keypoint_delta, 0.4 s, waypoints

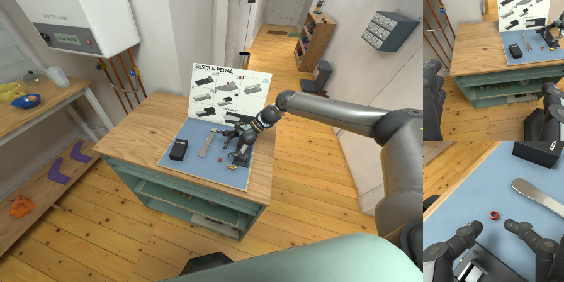R 77 550 437, -68 70 -21, -35 -6 94, 27, tips 0 -23 145, 23 101 131, 0 22 146, -23 101 131. L -478 232 134, 36 50 79, 88 9 -46, 126, tips 0 76 145, 23 -74 147, 0 -74 147, -23 -74 147. Head -11 48. Camera 628, 0 75 67, 100 0 0

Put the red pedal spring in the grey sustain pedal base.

R500510430468496590523496602t500500499i500502498m500500500r500502498 L500500500500500502499500500
